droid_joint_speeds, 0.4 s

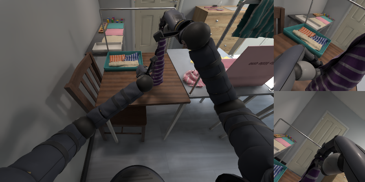R joints 58 29 -30 115 14 -73 36, 651 -158 1171, 74 8 -67, 66 8 74, 0, tips 16 44 122, 20 57 124, 4 55 124, -12 53 122, -27 55 110. L joints 48 -2 -57 89 -14 -74 126, 644 -123 956, 59 -65 -48, -74 -67 0, 0, tips 14 -41 126, 21 -52 126, 4 -49 126, -13 -47 121, -27 -49 110. Torso joints 637. Base. Head -4 48. Camera 129 -6 1347, 67 -5 -74, -7 -100 0

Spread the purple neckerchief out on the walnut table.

[-0.01, 0.02, 0.03, 0.04, 0.14, -0.11, 0.00, 1.00, 0.000, 0.000, 0.000, 0.000, 0.000, 0.000, 0.000, 0.000, 0.000, 0.000, 0.000, 0.000, 0.000, 0.000, 0.000, 0.10, 0.28, 0.06, 0.27, 0.43, -0.11, -0.49, 1.00, 0.000, 0.000, 0.000, 0.000, 0.000, 0.000, 0.000, 0.000, 0.000, 0.000, 0.000, 0.000, 0.000, 0.000, 0.000, 0.001, 0.000, 0.000, 0.000, 0.00, 0.00]
